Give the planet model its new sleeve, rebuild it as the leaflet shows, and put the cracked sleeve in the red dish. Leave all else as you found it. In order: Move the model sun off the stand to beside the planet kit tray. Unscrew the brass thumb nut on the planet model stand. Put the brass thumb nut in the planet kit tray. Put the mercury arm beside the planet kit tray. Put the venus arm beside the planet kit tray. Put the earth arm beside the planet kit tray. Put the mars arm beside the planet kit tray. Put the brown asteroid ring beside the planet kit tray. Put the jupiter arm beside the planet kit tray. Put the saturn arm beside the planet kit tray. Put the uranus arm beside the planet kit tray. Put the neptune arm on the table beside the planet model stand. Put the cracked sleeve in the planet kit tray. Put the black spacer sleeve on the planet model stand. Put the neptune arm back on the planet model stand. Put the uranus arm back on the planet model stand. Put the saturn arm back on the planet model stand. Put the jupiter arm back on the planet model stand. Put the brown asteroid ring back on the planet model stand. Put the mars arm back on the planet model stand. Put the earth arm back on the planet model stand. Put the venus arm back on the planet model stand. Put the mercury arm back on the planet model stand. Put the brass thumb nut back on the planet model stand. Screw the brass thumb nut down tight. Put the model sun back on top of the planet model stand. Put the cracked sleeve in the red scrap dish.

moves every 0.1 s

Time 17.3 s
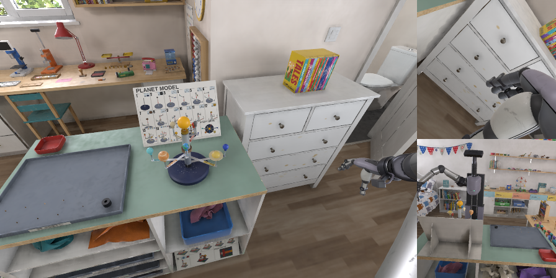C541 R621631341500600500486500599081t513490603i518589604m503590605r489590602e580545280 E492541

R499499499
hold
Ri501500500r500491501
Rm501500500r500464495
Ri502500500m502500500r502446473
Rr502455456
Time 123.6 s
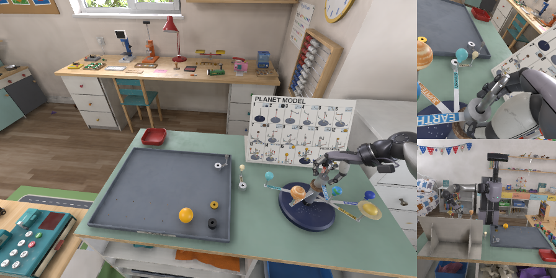C541 R591620335471593476438500578029t512518604i520560605m505560605r492534555e607579256 E492541

Rt500504500i500496500
Rt500499500i500495500m501500500
Rt500501500i500499500m500499500
Rt501510498i500496499m500495498r500500499
Rt502518495i499493498m499491497r500500498
R499492500
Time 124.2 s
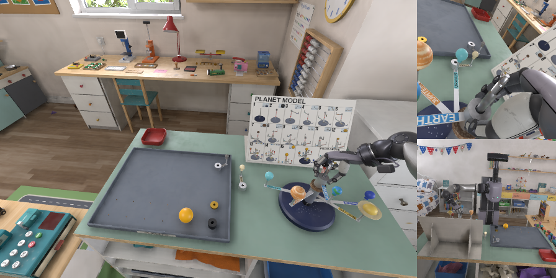C541 R591620335471593476438500578023t513521604i520556605m505557605r492534554e607579256 E492541

R499479500i499492498m500491497r500500497
R499466500
R499458500t501517496i499491498m500491497r500500498
R499455500t501517495r500500498
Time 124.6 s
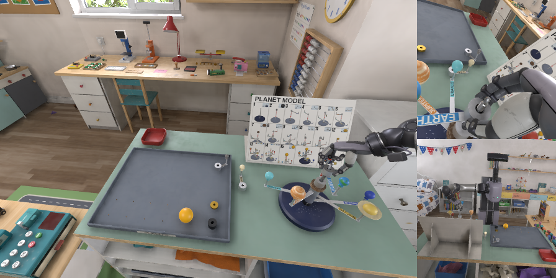C541 R591609335471593477438500578023t513521604i520556605m505557605r492534551e606578256 E492541

R499453500t501518495m499490497r500500498
R492457503t501520494i498491497r500500498
R479466509500501500500t502522493i498490497m500489496r500501498
R463485516500503500500
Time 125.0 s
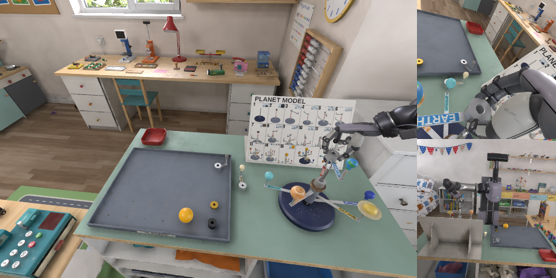C541 R587595337470593477439500579022t512521604i520556605m505557605r492534549e605574259 E492541

R449506523500504500500
R441522527500505500500r500501499e494501515
R438529529500505500500
R437531529500505500500
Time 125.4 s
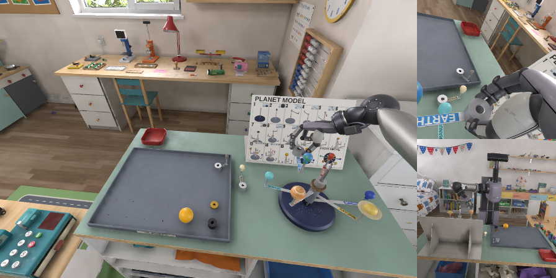C541 R566602347469593478443501582022t512521604i520556605m505557605r492535548e603573265 E492541

R436531529501505500500
R436532528501505500500r499501499
R436532528501505500500
R437532529500506501500
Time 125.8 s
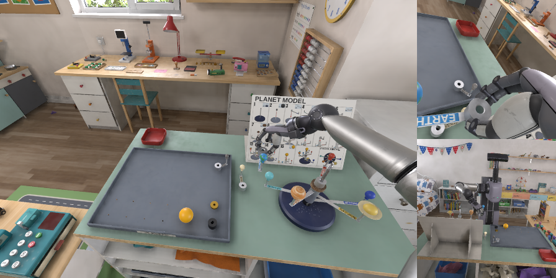C541 R544613357468593480448501585022t512521604i520556605m505557605r491536547e596571275 E492541

R437531529500506501500
R437532529501506500500e464504538
R437532529501505500500
R437532529501505500500
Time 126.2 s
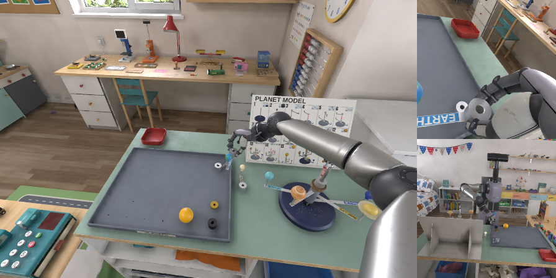C541 R522625368467593482454501589022t512521604i520556605m505557605r491536547e584571289 E492541

R437531529501505500500
R440534527501505500500
R447539524501505500500
R459545518501504500500
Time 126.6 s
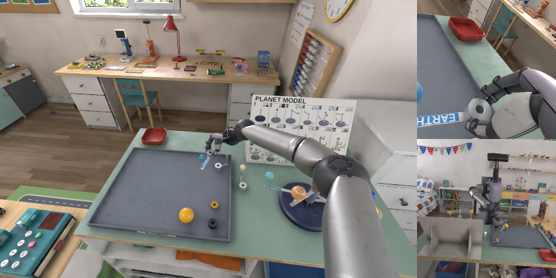C541 R501638377466592483459501591022t512521604i520556605m505557605r491536547e565577300 E492541

R474549511
R487547505
R496539501501501500500
R499528500
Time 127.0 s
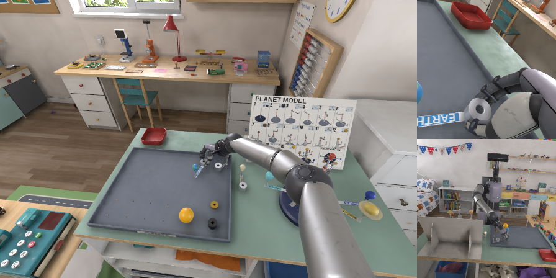C541 R496654380466593485460500592022t512521604i520556605m505557605r491536547e554587303 E492541

R500518499
R499511499
R500505499
hold
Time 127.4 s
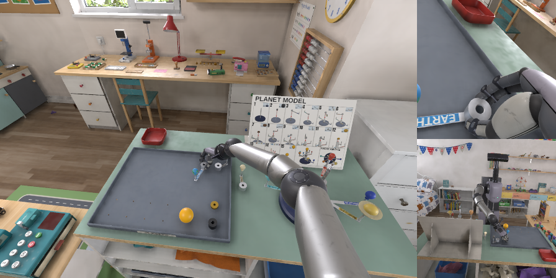C541 R496658380465593485460500592022t512521604i520556605m505557605r491536547e553591303 E492541

hold
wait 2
Rt502512497i499495498m500494498
Rt499500500i500499500m500499500
Rt500498500i500502500m500501500
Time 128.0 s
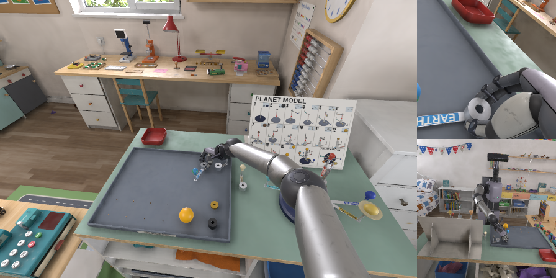C541 R496658380465593485460500592025t513519605i520557605m506558606r491536547e553591303 E492541

Rt500497500i500503500m500503500
Rt500497500i500504500m500504500
Rt500493500i500508500m500508500r500499502
Rt500495500m500506500r500499504
hold
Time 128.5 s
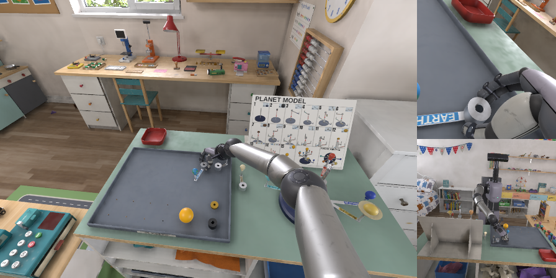C541 R497658380465593485460500592038t512514605i520564605m506565605r491535548e553591303 E492541

Rr501499505
Rr501499504
R499491499r501499504
R499478499r500499503e507490501
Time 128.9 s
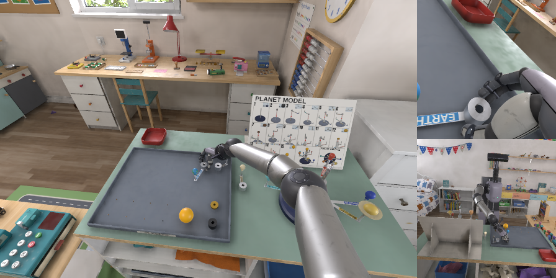C541 R496657380465593485460500592040t512513604i520566605m506566605r492534554e553590303 E492541

R502462498
R506449496
R517445491
R531449483500501500500
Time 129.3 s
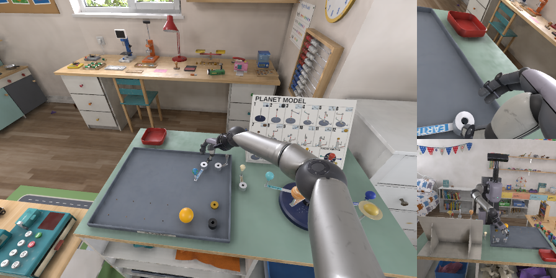C541 R499641379465593485460500592040t512513604i520566605m506566605r492533555e560580302 E492541

R546457476
R555463472499501500500
R559467470499501500500e555484464
R560469469499501500500e552491461
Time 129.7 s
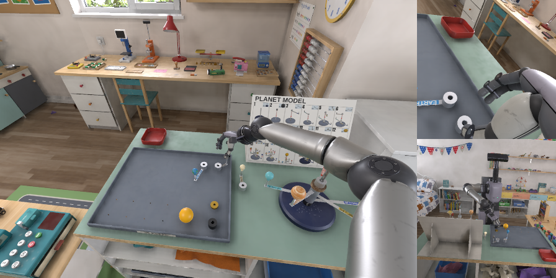C541 R517627370465593486462500593040t512513604i520566605m506566605r492533555e578570292 E492541

R560470469500502500500e548495458
R560469469e543499456
R561470469
R561470469499501500500
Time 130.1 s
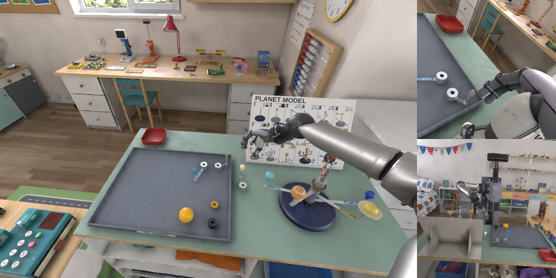C541 R539616360465593487464499593040t512513604i520566605m506566605r492533555e595569277 E492541

R561470469
R561470470499501500500
R561469470499501499500
R561470470499502499500
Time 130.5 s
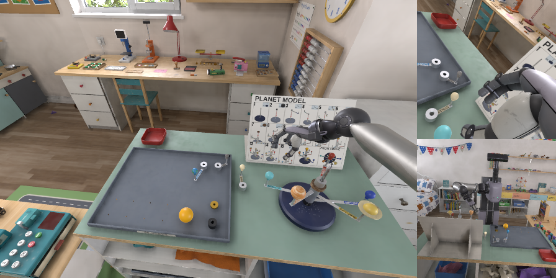C541 R561606349464593487466500594040t512513604i520566605m506566605r492533555e604573262 E492541

R561470470
R561470470500501500500
R555474473500501500500
R546483477
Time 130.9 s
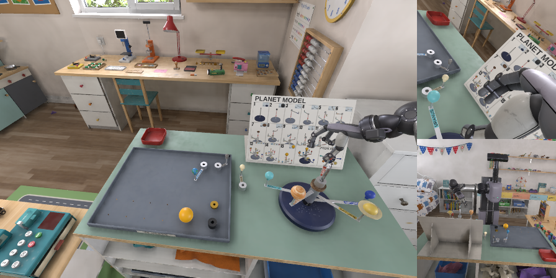C541 R582595339464593489468499595040t512513604i520566605m506566605r492533555e608579252 E492541

R531491484
R516496492
hold
hold
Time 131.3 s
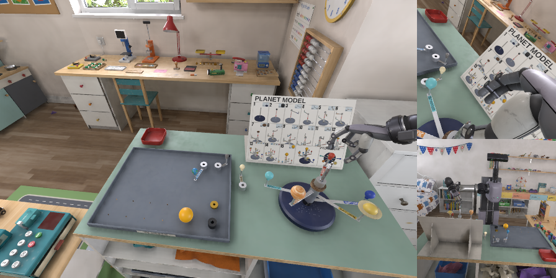C541 R591593335464593488468500595040t512513604i520566605m506566605r492533555e608580250 E492541

hold
R499515500
R499531500
R499546499
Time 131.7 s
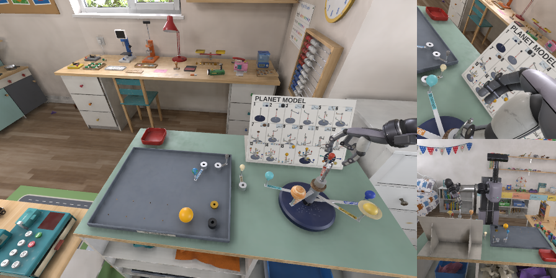C541 R591598335464593488468500595040t512513604i520566605m506566605r492533555e609582249 E492541

R500551499
R499553499
R499551500
R499541499
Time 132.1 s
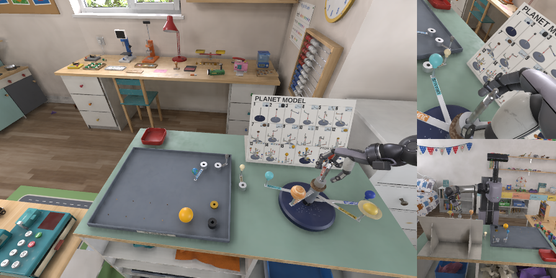C541 R591617335464593488468500595040t512513604i520566605m506566605r492533555e609586246 E492541

R499530499
R499516499
hold
hold
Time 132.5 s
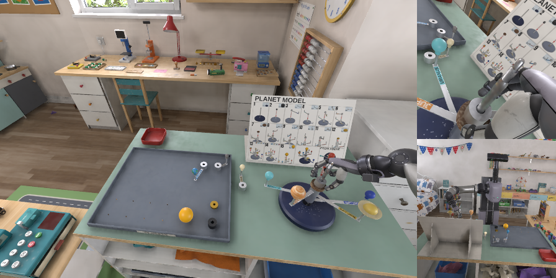C541 R591625335464593488468500595040t512513604i520566605m506566605r492533555e609587245 E492541

hold
hold
hold
R499498500
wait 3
R499499500t500504500i500495500m500495500
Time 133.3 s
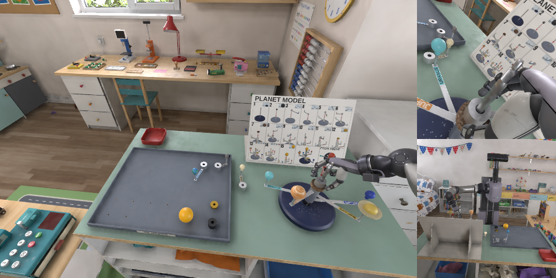C541 R591625335464593488468500595040t512513604i520566605m506566605r492533555e609587245 E492541

Rt500505500
Rt500505500i500495500m500495500
Rt500504500i500494500m500495500
Rt500504500i500495500m500495500
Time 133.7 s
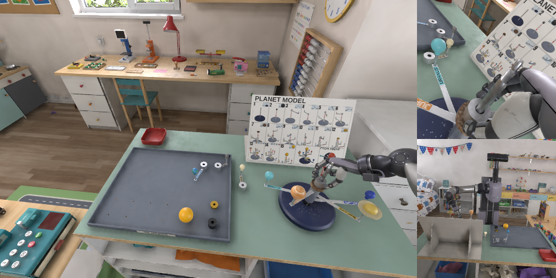C541 R591625335464593488468500595028t513518604i520559605m506559605r492533555e609587245 E492541

Rt500504500i500494500m500495500
Rt500504500i500494500m500499500
Rt500504499i499497499m500497499
Rt501513497i499494498m499493497r500501498
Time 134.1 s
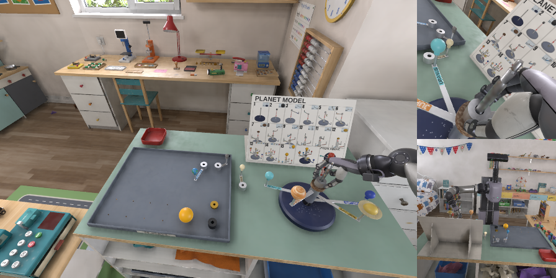C541 R591625335464593488468500595025t513519605i520556606m506558606r492533555e609587245 E492541

Rt501516495i498493497m499491496r500500497
R499497500m499492497
R500486500t501516496i499491498m500491497r500500498
R500472500r500500498
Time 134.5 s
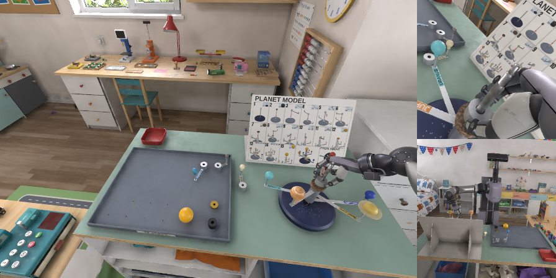C541 R591622335464593488468500595023t513521604i520556605m505557605r492534552e609587245 E492541

R500461500t501517496r500500498
R499455500t501519494i498490497m500490496r500500498
R499453500t501517495i498491497m500491497r500500498
R499453500t501519494i498490497m499490496r500500498
